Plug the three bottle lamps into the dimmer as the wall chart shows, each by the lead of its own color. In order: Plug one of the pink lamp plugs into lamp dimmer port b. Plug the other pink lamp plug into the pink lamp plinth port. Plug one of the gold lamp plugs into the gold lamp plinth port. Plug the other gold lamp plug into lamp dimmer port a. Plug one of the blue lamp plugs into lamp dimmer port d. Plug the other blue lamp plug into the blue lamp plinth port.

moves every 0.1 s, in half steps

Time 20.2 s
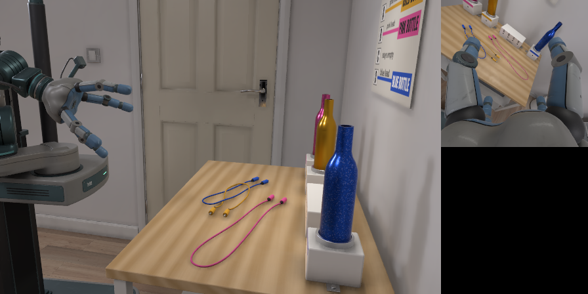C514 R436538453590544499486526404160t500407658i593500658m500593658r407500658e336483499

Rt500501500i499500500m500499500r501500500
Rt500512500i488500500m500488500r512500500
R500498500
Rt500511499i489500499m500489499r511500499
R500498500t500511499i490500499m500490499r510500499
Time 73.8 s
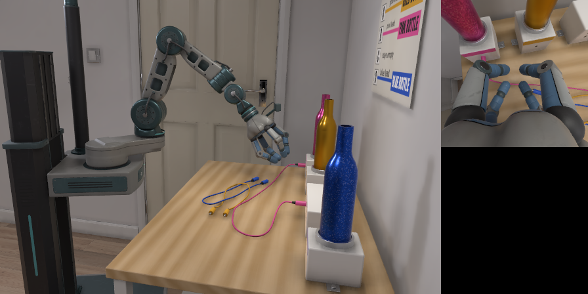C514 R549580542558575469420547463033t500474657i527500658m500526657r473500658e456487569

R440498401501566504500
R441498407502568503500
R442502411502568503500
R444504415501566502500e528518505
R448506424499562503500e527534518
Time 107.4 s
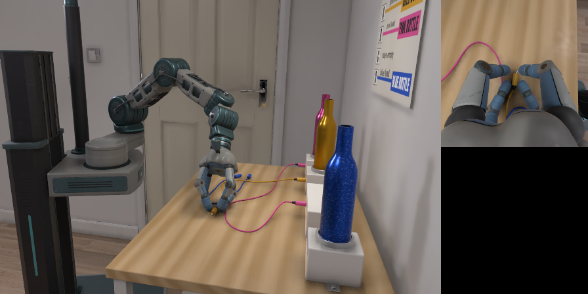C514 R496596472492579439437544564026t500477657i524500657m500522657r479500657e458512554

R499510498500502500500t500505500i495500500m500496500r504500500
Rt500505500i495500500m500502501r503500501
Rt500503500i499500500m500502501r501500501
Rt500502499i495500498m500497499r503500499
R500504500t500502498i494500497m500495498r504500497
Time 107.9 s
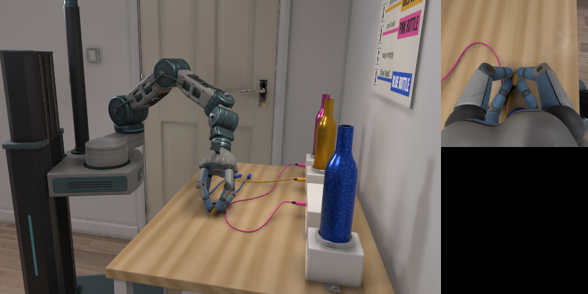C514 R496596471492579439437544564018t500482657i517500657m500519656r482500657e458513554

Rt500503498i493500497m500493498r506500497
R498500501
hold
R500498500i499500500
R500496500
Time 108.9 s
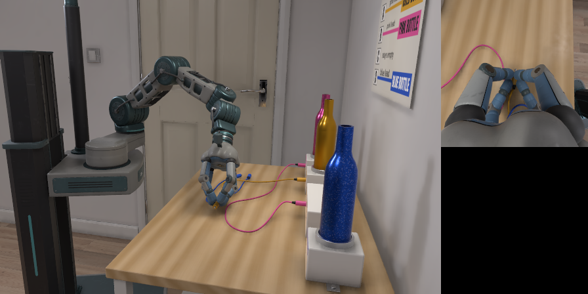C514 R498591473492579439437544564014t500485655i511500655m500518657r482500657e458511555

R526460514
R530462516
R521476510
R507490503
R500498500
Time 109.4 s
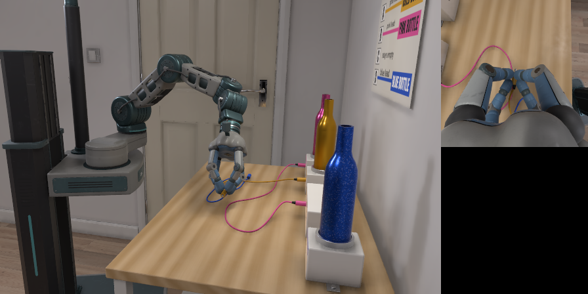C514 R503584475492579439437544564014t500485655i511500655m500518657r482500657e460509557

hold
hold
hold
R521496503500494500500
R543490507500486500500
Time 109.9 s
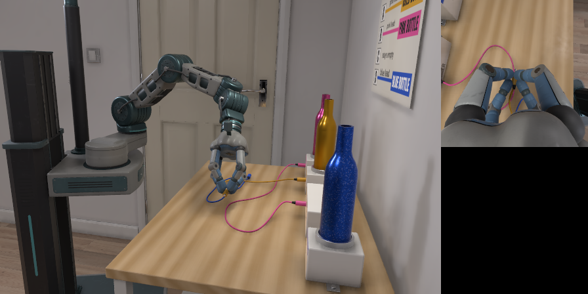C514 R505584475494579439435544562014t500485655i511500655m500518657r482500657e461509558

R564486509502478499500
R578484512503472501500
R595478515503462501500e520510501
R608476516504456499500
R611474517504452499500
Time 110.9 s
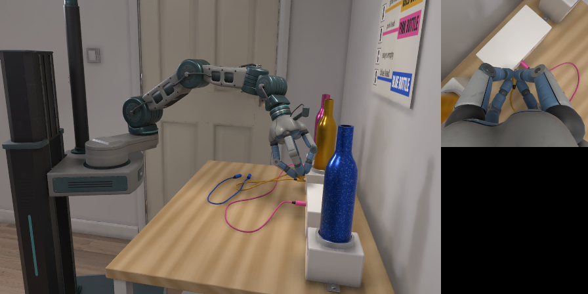C514 R557575484528583452409539514014t500485655i511500655m500518657r482500657e477513553

R556514511
R528522510
R511518505
R503512501502500499500
R500508500
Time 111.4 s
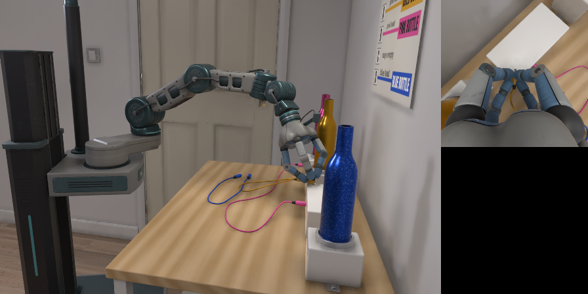C514 R563579485529583453409539513014t500485655i511500655m500518657r482500657e483517552

hold
hold
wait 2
R500502500
R500504500t500499501i502500501m500497499r504500499
R500504500t500496502i506500502m500500499r501500500
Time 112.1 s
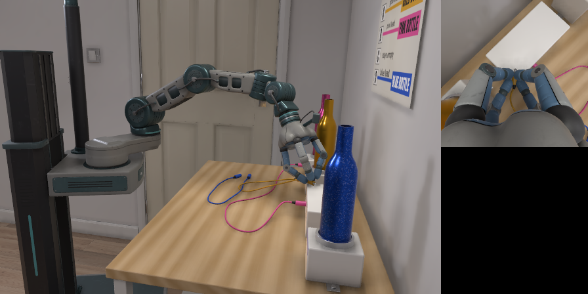C514 R563579485530583453409540513014t500485656i511500655m500518657r482500657e483517552

R499506498t500495502i509500503m500502501r498500500
Rm500503501r498500500
R499508498
hold
R500508500t500505500i496500500
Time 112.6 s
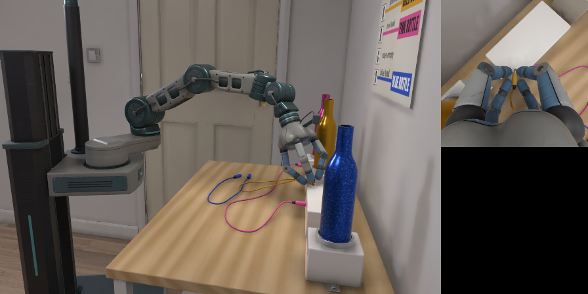C514 R563580485530583453409540513022t500480657i520500658m500521658r480500657e483517552

Rt500505498i492500497m500492497r507500497
R500502500t500510494i483500491m500482491r517500491
Rt500514491i476500485m500473484r526500485
Rt500513492i479500486m500472483r528500483
Rm500474484
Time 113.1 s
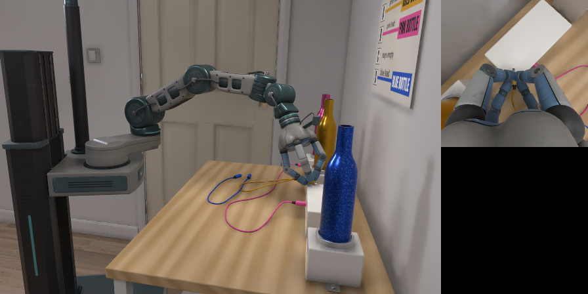C514 R563580485529583453409540513009t500489653i508500652m500517656r481500656e483517552

hold
hold
R500502500i484500489
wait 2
R499498498
R500494500
R498484501
R495476503500496500500
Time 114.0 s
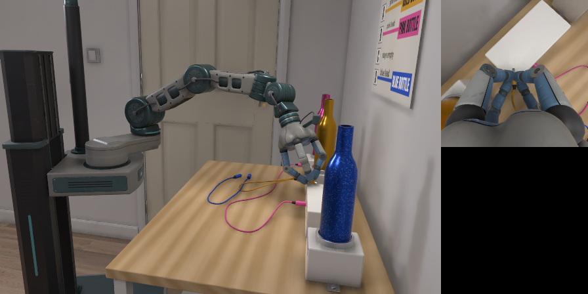C514 R562579485529583453409539513008t500489653i508500652m500517656r482500656e483517552

R478482503497484499500
R460492501496470498500e436480505
R456500499498458497500m499475485
R459506496498450497500m499475485
R464514493497448495500m499475485
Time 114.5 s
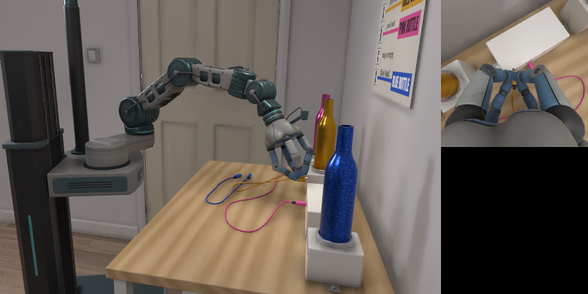C514 R555577486541582459409541490008t500489653i508500652m500517656r482500656e468511551

R467516494498446494500m499475485r528499483
R468520493498446494500m499475485r528499483
R470528489499448496500m499475485r528499483
R474540491499460496500m499475485r528499483
R484550491501472497500m499475485r528499483
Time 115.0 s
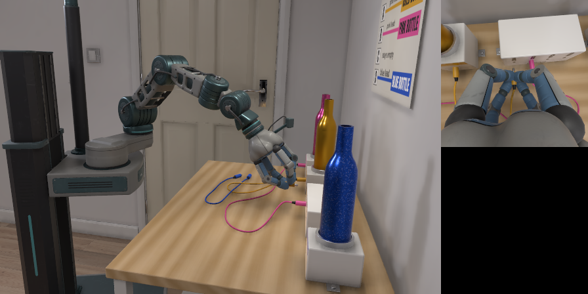C514 R547584484559578481426543448008t500489653i508500652m500517656r482500656e458511541

R501544494501484497500m499475485r528499483
R514532493m499475485r528499483e514528478
R515516497m499475485r528499483e512522489
Rm499475485r528499483
Rm499476485r528499483
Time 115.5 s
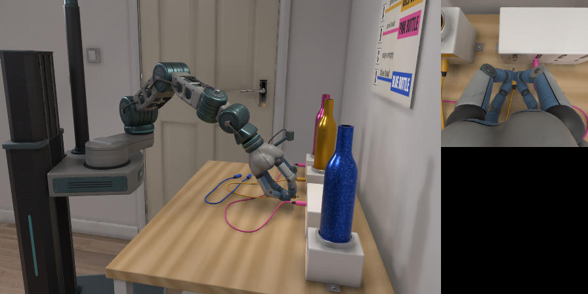C514 R549591483561578486431544443008t500489653i508500652m500517656r482500656e459516537

R499498498m499476485r528499483
Rm499476485r528499483
Rm499476485r528499483
R502500499m499476485r528499483
R509498496m498476485r528499483
R517498493m498476485r528498483
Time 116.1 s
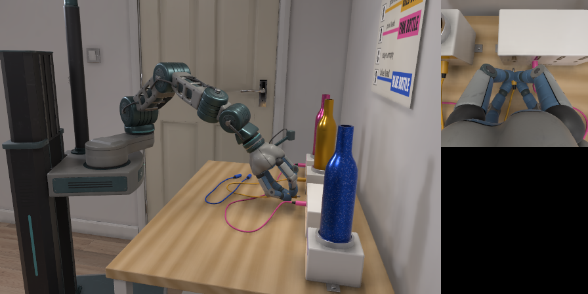C514 R550591482561578485431544443008t500489653i508500652m500517656r482500656e460516537

R519500492m498476486r528498483
R517500496m498476486r528498483
R512500497m498476486r528498483
R512500499m498476485r528498483
R511500498m498476485r528498483
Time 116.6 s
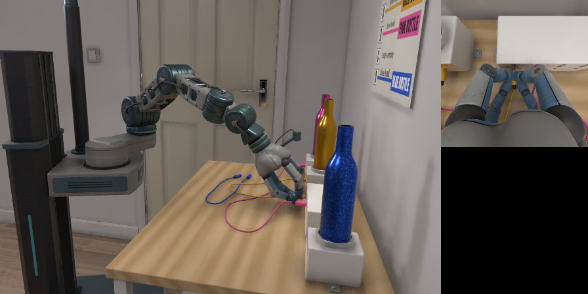C514 R553591481561578486430544443008t500489653i508500652m500517656r482500656e463517535

R512498499m498476485r528498483
R514498500m498476485r528498483
R517498500m498476485r528498482
R517498500499500496500m498476485r528498482
R518498502498500494500m498476485r528498482
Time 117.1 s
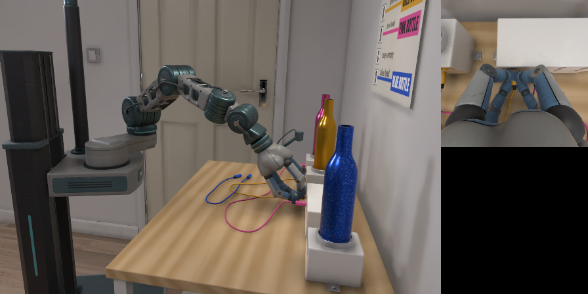C514 R554591481561578486430545444008t500489653i508500652m500517656r482500656e464518535

R519498499499500491500m498476485r528498482
R515498497498500489500m498476486r528498483
Rt500509495m498476485r528498482
Rm498476486r528498482
Rm498476486r528498482
Rm498476486r528498482
Rm498476486r528498482
R510496500m498476486r528498482
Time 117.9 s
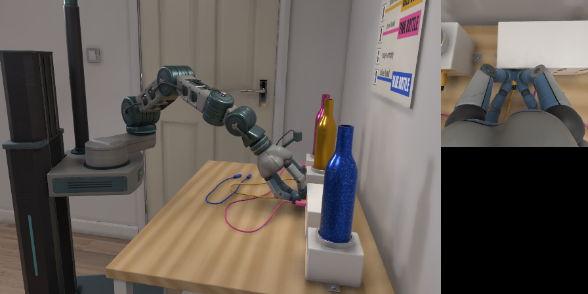C514 R555591481564575485432547444008t500490653i508500652m500517656r482500656e464518535

R506496501m497476486r528498482
R501496502m497476486r528498482
R497496502499498498500m500474484r527500484
R497496502
R497498502
hold
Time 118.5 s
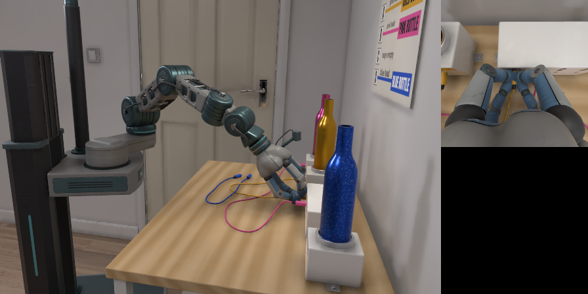C514 R555591481565574485433547443008t500489653i508500652m500517656r482500656e463518535

hold
R498498501t500507496i487500491m500477486r524500485
R500500500t500498500i499500498m500489493r512500493
R498500501t500488504i513500504m500504500r498500499
R496498501t500486504i518500505m500509501r493500501
Rt500486505i515500505m500509502r492500501
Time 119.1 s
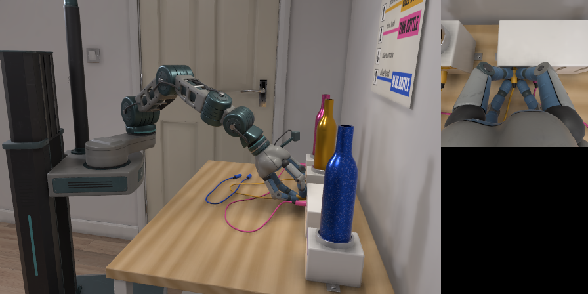C514 R554591481565574485433547443022t500481655i519500655m500523657r477500657e462518535

R498496501t500487504i511500503
R495492503t500489504i509500503m500502501r498500501
R491486504t500489504i509500503
R483480507t500491503r501500500
R474476508i502500501
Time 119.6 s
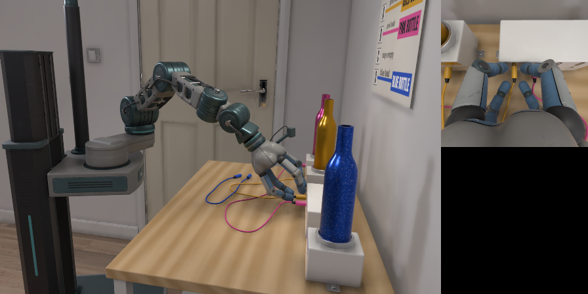C514 R551588482565574485433547443039t500468659i529500658m500526658r474500658e460515537

R460468515t500501500i498500500
R449466528501498502500t500505498i497500499
R439470549499484503500t500506498
R432478570501468504500
R429486584501452504500e457454512
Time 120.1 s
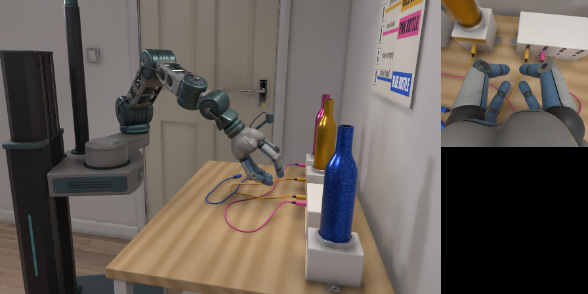C514 R538581492566575492439546436034t500473657i527500658m500526658r474500658e448506543

R429494592502444506500e476448504
R433502589502440506500e483464497
R433506589502438506500e488476493
R426510587501438504500e492482491
R428512586501438504500e494484495
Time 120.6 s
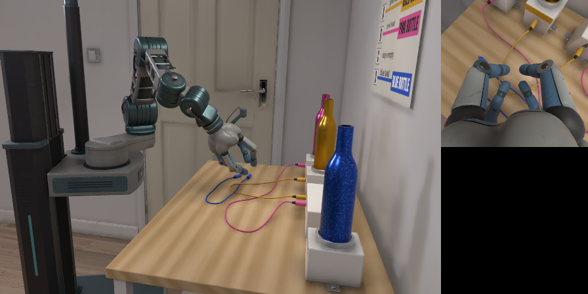C514 R517581518557578526481544412033t500474657i527500658m500526658r474500658e442496544

R430514579501446504500e494488499
R436514570502456503500e496482505
R449514556502470503500e497484509
R463510542501482502500e495486511
R478504525501490502500e497492507
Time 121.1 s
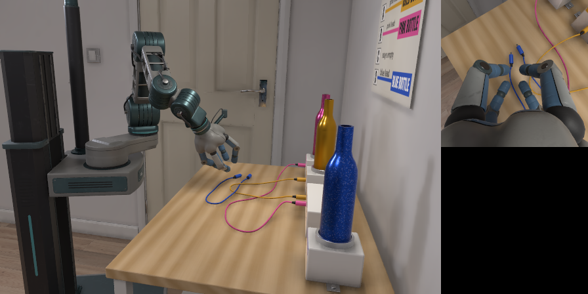C514 R503584534547578541506543410033t500474657i527500658m500526658r474500658e440492546

hold
hold
hold
hold
R513512513
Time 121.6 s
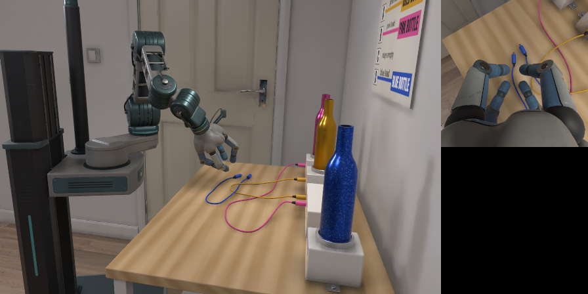C514 R503584534546578542507544410033t500474657i527500658m500526658r474500658e440492547

R528522527
R539530539500498500500
R540534541
R537536537500498500500
R531534532
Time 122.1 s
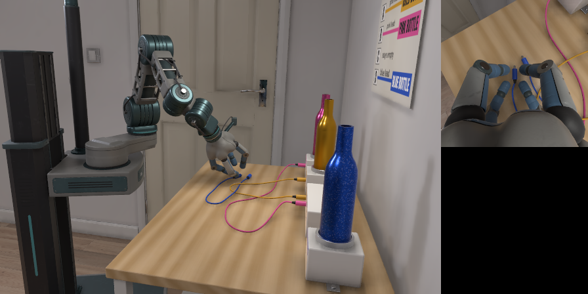C514 R513593544544578543509544411033t500474657i527500658m500526658r474500658e446495547

R520530518
R510524510t500505500i495500500m500494500r505500500
R504516502
R502512503t500505500i495500500m500496500r504500500
Rt500505500i495500500m500502501r497500501
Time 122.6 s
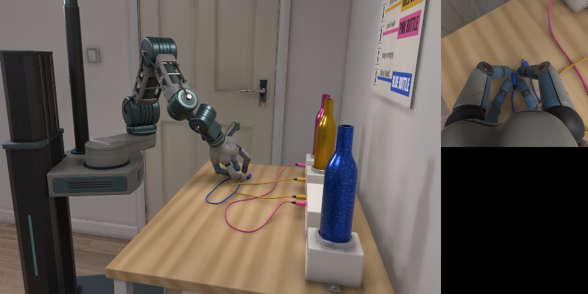C514 R515596545545578543509544411020t500480657i521500658m500518656r481500656e448497546

Rt500505500i495500500
R501506502t500501499i498500499m500499500r500500501
R501504502t500501498i495500497m500495498r504500499
R501502502t500501498
Rt500501499
R499500503
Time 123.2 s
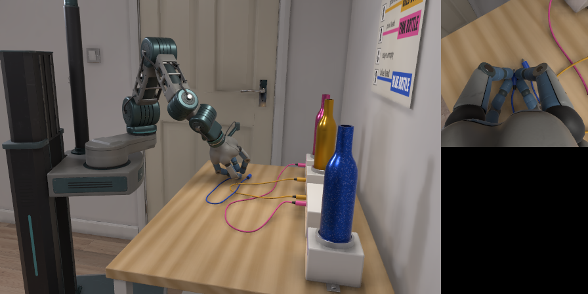C514 R515597545545579543508544411015t500484655i515500655m500518656r482500656e448497546

R499498503
R501496502
R500492500
R499486496r504500498
R500480493
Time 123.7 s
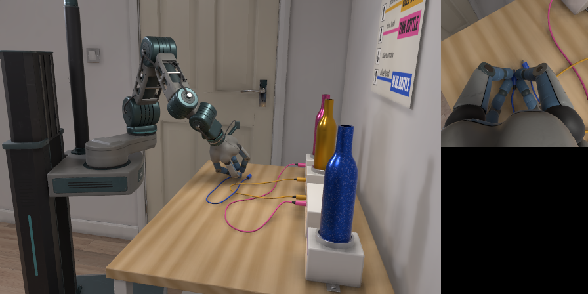C514 R515595546545578543509544411015t500484655i515500655m500518656r481500656e448496547

R502470484
R503462479
R503458472
R503460469
R503476479
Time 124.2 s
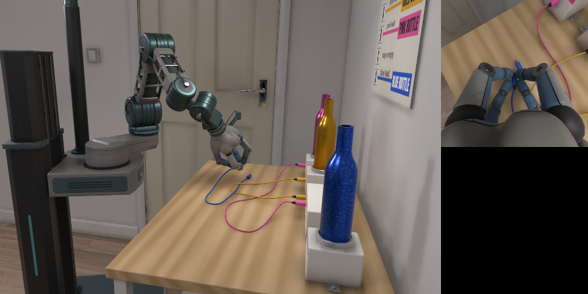C514 R515586540545578543508544411015t500484655i514500655m500518656r481500656e447493547

hold
R500500500
hold
hold
hold
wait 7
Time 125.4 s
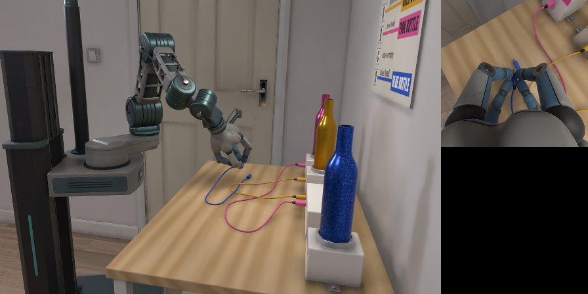C514 R516585539545578543509544411015t500484655i514500655m500518656r481500656e447493546

R513496487500512500500
R527492472500524500500
R538488460500536500500
R542488455500546500500
R542486455499550498500
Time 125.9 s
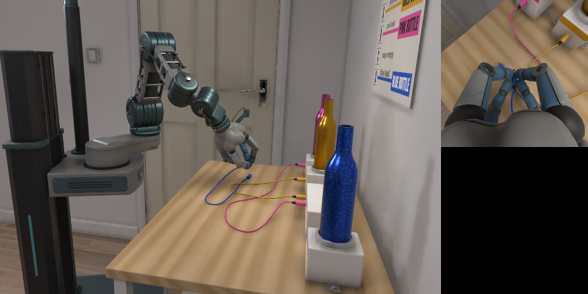C514 R523583531553579531487544411015t500484655i514500655m500518656r481500656e447492547

R543488456499552498500
R540488459499552498500
R538488460498552501500
R536488461498552501500e498500533
R537490463499552498500
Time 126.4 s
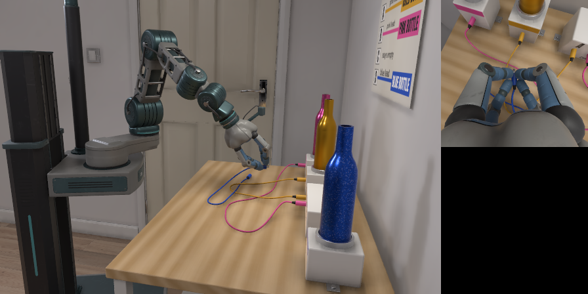C514 R533580519561579505449544426015t500484655i514500655m500518656r481500656e448491554

R536488464499552498500
R535488462497552499500
R536490464498552501500
R537490463499552503500
R538490460499552503500
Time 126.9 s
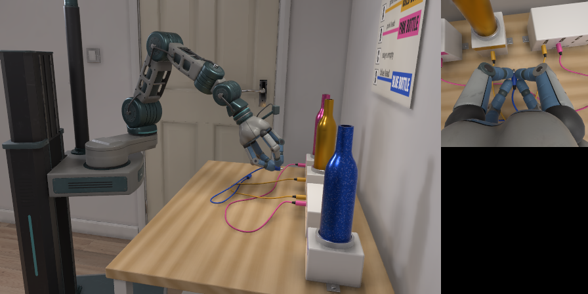C514 R542577510558579480423544453015t500484655i514500655m500518656r481500656e453492559

R540490459499552503500
R541488457501552504500
R543490454502552506500
R546490447503552505500
R549492445502550503500
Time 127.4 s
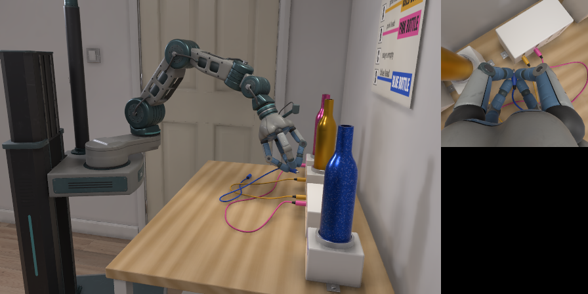C514 R553574496538582457409541497015t500484655i514500655m500518656r481500656e469498557

R548498443501534502500
R546504447501516502500
R532514461
R516524482
R505520497
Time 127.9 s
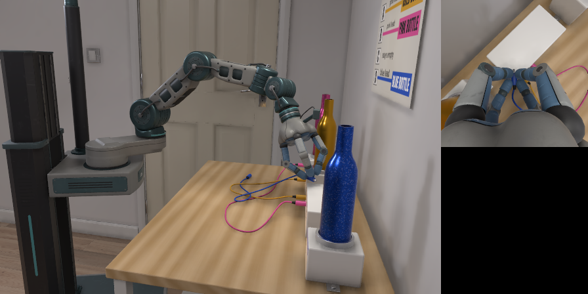C514 R562577485529583453409539513015t500484655i514500655m500518656r481500656e483507549

R501512497
R499506498
R500504500
hold
R500502500
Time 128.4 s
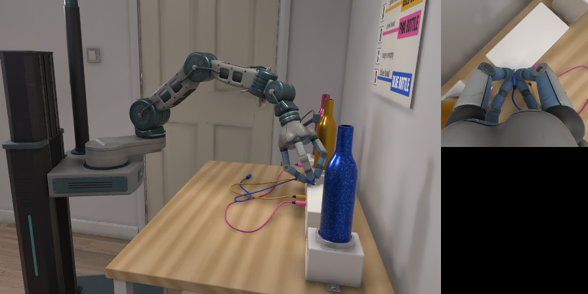C514 R563579485529583452409539512015t500484655i514500655m500518656r481500656e483508549

hold
hold
hold
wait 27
R500502500t500499501i502500501m500498499r502500499
R500504500t500497502i505500502m500501501r500500501
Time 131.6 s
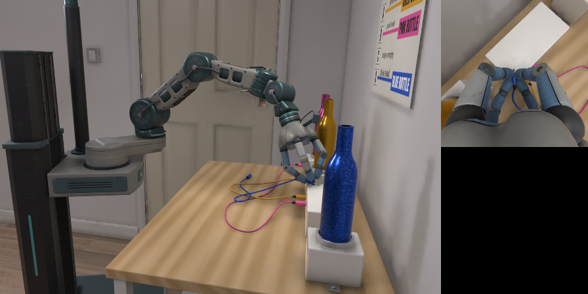C514 R563579485529583452409539512016t500483656i515500655m500518656r481500656e483508549

Rt500496502i506500503m500502501r499500501
R498506501m500502501r499500501
Rm500502501r499500501
Ri501500500m500502501
R500508500t500505500i495500500r498500501
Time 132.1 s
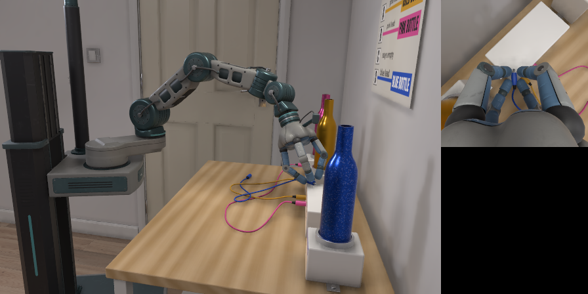C514 R562579485530583452409540512021t500480657i520500658m500519657r480500657e483508549

Rt500505498i492500497m500494498r506500498
R500506500t500510494i483500491m500483491r517500491
Rt500514491i477500485m500474485r526500485
Rt500513492i480500486m500473483r528500483
Rt500509495i484500490m500474484r527500484
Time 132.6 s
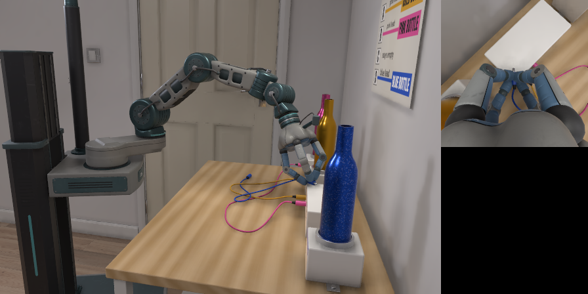C514 R562580485529583452409539513009t500489653i508500652m500517656r482500657e483508549

Rt500509495i485500490m500474484r527500483
hold
R500502500
hold
hold
R500498500
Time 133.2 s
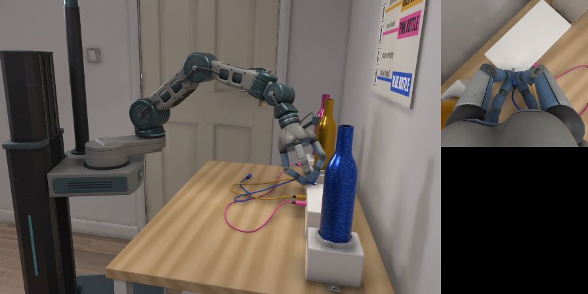C514 R562580485529583452409539512009t500489653i507500652m500517656r482500656e483508549

R500492500
R498482501
R494476502500498500500
R472482495500492500500
R449492482499484498500
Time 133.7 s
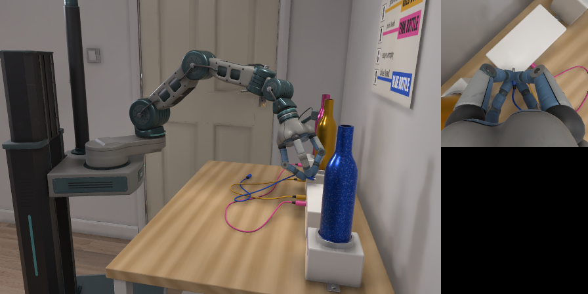C514 R560577485530583453409539510009t500489653i507500652m500517656r482500656e480505549

R433498468498468497500
R428502462498454497500
R436508452498448497500e433478461
R449512443497446495500
R464514433498444494500
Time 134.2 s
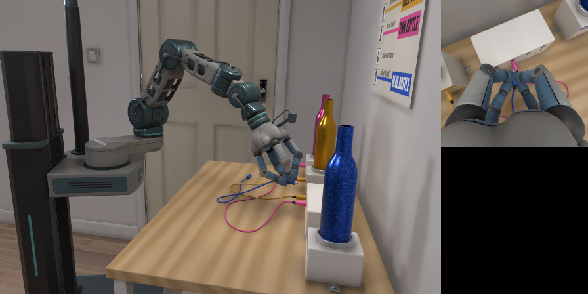C514 R545578475548580465413542474009t500489653i507500652m500517656r482500656e464498542

R472514423498446494500
R474518411499452496500
R476524405499460496500
R479538415501476497500
R488548436501490497500
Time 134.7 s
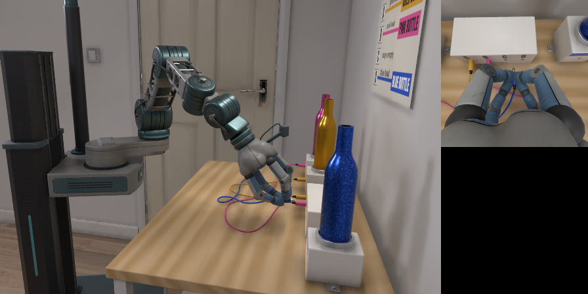C514 R539584454560578485429544444009t500489653i507500652m500517656r482500656e462505516

R505542465
R518530483
R514516495
hold
R499500498
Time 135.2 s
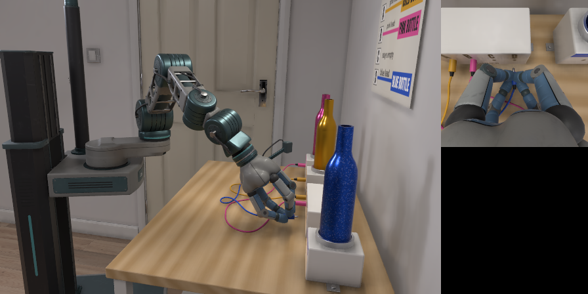C514 R541591449561578486430544443009t500489653i507500652m500517656r482500656e464509510

hold
hold
R509500496
R519500492
R522502493
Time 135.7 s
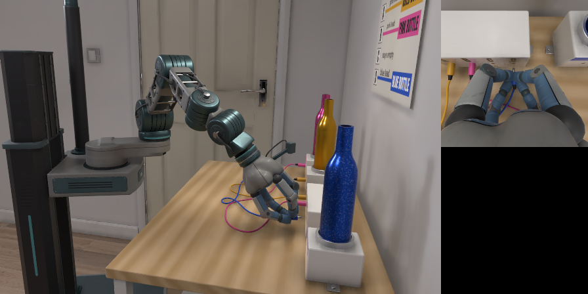C514 R543591448561578486430544443009t500489653i507500652m500517656r482500656e465510509

R517500496
R512498497
R511500498e504510502
R510500500
R512498504
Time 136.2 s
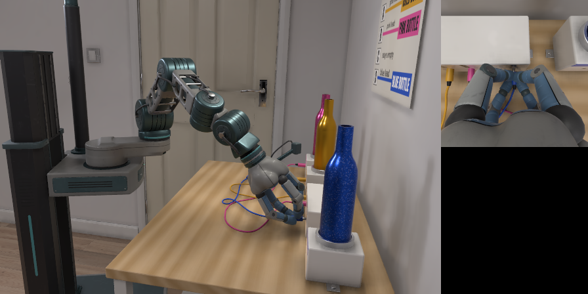C514 R546591448561578485430544444009t500489653i507500652m500517656r482500656e467512508

R516500502
R518500502
R518498502499500496500
R520498501497498492500
R519498499498498489500
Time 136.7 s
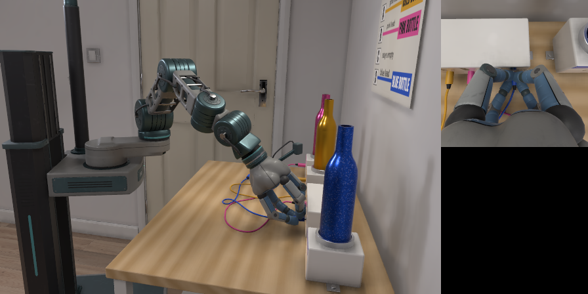C514 R547591447562577485430545444009t500489653i507500651m500517656r482500656e468513508

hold
R513500498498500494500i485500490
hold
hold
R514498500
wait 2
Rt500504498i492500495m500481490r520500489
Rt500498501i501500500m500490495r511500495
R513498501t500492503i509500504m500498499r503500499
